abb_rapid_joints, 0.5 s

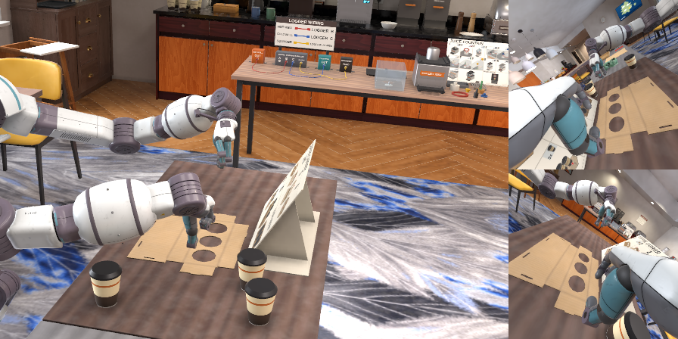R joints 115 23 -62 57 110 -77 -61, 928 -32 116, 2 20 -98, 0 98 20, 28, tips 24 25 133, 25 91 135, 9 55 93. L joints 94 45 -27 75 101 -83 -49, 865 333 165, 14 -32 -94, -37 86 -35, 28, tips 24 -25 134, 25 -92 135, 9 -55 92. Torso joints 273. Base. Camera 1419 -1410 921, -23 90 -38, 96 27 6
T_ROB_R: MoveAbsJ [115.0,22.9,-62.3,56.7,109.5,-77.4,-61.4], vmax, fine, tool0;
T_ROB_R: g_MoveTo 28.0;
T_ROB_R: Set_thumb [24.5,24.6,133.1];
T_ROB_R: Set_index [24.7,91.5,135.0];
T_ROB_R: Set_middle [8.7,54.6,93.2];
T_ROB_L: MoveAbsJ [94.5,45.2,-26.6,75.3,101.0,-82.8,-49.5], vmax, fine, tool0;
T_ROB_L: g_MoveTo 27.7;
T_ROB_L: Set_thumb [23.8,-25.1,133.6];
T_ROB_L: Set_index [24.7,-91.8,134.9];
T_ROB_L: Set_middle [8.8,-54.7,92.4];
Set_torso [273.2];
Set_base [0.0,0.0,0.0];

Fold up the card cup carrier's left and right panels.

T_ROB_R: MoveAbsJ [113.2,20.8,-66.4,54.3,105.4,-77.6,-70.3], vmax, fine, tool0;
T_ROB_R: Set_index [24.7,91.6,134.6];
T_ROB_R: Set_middle [8.7,54.6,93.4];
T_ROB_L: MoveAbsJ [97.2,39.6,-37.2,67.1,92.2,-88.3,-66.7], vmax, fine, tool0;
T_ROB_L: Set_thumb [23.8,-25.1,133.5];
T_ROB_L: Set_index [24.0,-91.6,135.4];
T_ROB_L: Set_middle [8.8,-54.7,92.3];
